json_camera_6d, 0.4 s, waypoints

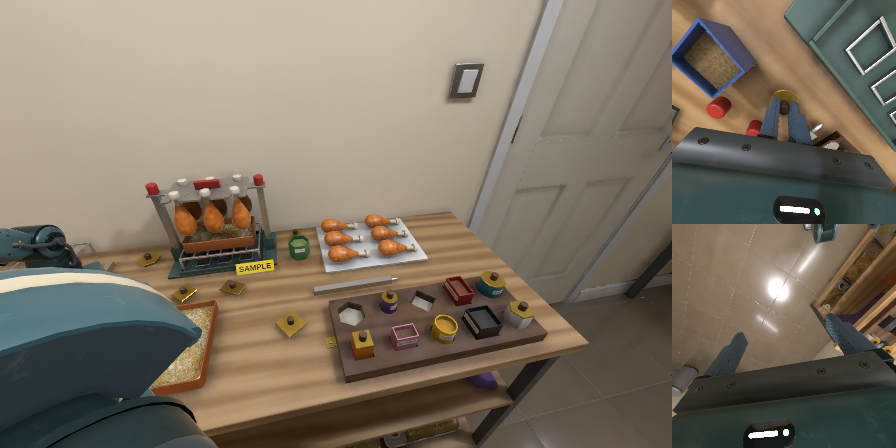R 499 197 56, 0 82 57, -83 -32 46, 110. L -527 205 584, 1 83 56, -75 38 -55, 13. Base. Head 34 34. Camera 524, 0 -82 -57
{"right": {"position": [0.499, 0.197, 0.056], "rotation": [-0.564, 0.468, -0.680, -0.825, -0.320, 0.465], "gripper": 0.110}, "left": {"position": [-0.527, 0.205, 0.584], "rotation": [0.664, 0.418, -0.620, -0.747, 0.379, -0.546], "gripper": 0.013}, "base": [0.000, 0.000, 0.000], "head": [0.599, 0.602]}

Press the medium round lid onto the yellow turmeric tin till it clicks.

{"right": {"position": [0.499, 0.196, 0.056], "rotation": [-0.565, 0.468, -0.680, -0.825, -0.320, 0.465], "gripper": 0.110}, "left": {"position": [-0.518, 0.165, 0.555], "rotation": [0.657, 0.421, -0.625, -0.753, 0.374, -0.541], "gripper": 0.000}, "base": [0.000, 0.000, 0.000], "head": [0.599, 0.602]}
